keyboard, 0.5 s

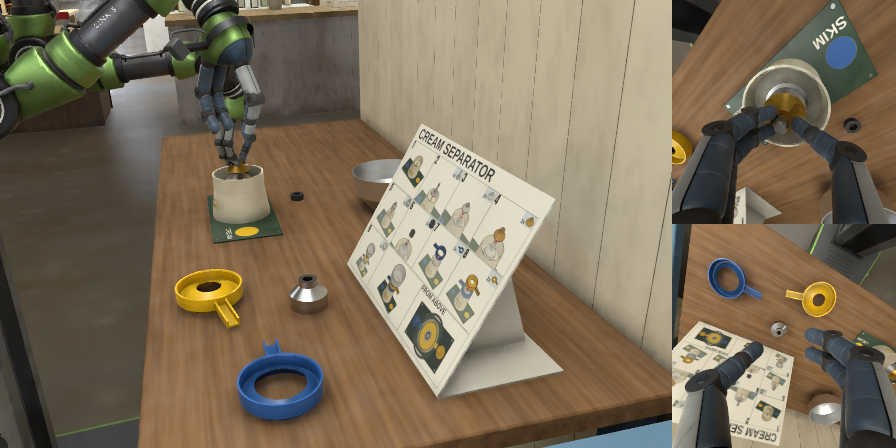R -156 212 891, 0 100 0, -71 0 70, 45, tips 0 -32 146, 12 31 147, -12 30 146. L -240 405 1376, -6 99 -10, 52 12 84, 15, tips 0 16 145, 12 -16 147, -12 -16 146. Base. Camera 545, -1 39 92, 100 4 0

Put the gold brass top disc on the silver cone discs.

R> x1 L> f10 w1 x14
